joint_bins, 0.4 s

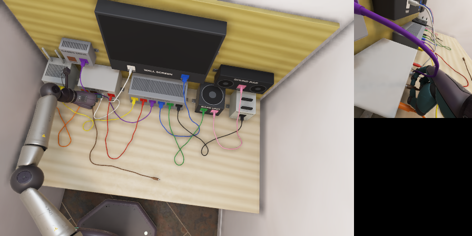R joints -44 88 -77 39 39 75 116, 738 164 49, 35 0 -94, -9 -100 -4, 0, tips 17 36 106, 23 56 109, 7 45 62, -10 43 55, -22 42 50. Torso joints 616. Base. Camera 308 -183 1158, 33 -7 -94, 11 -99 11

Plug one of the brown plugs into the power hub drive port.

124 128 126 134 128 122 131 0 128 126 130 128 130 130 128 128 128 128 128 128 128 128 128 128 128 128 128
